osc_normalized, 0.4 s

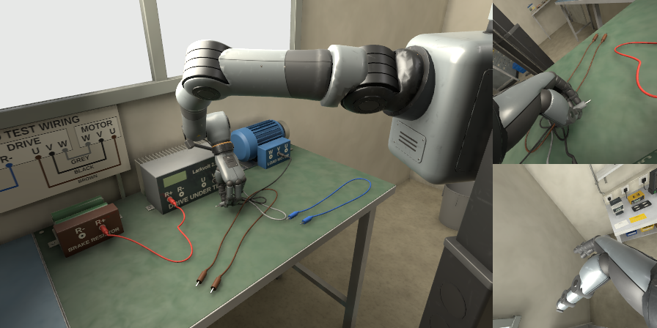R 450 -305 566, 76 52 -39, 42 -85 -32, 96, tips 17 -13 122, 29 106 123, 6 107 125, -18 107 121. L 327 483 39, 3 13 -99, 89 46 8, 6, tips 17 -37 122, 25 -61 124, 6 -59 123, -13 -41 58. Base. Camera -475 517 566, 88 -11 -46, -14 -99 -3

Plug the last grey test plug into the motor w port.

[0.000, 0.000, 0.000, 0.000, 0.000, 0.000, -1.00, 0.000, 0.000, 0.000, 0.000, 0.000, 0.000, 0.000, 0.000, 0.000, 0.000, 0.000, 0.000, 0.279, -0.445, 0.198, 0.192, -0.115, -0.709, 1.00, 0.001, -0.003, 0.001, -0.001, 0.001, 0.003, 0.000, 0.000, 0.000, -0.001, -0.007, -0.006, 0.000, 0.000, 0.000]
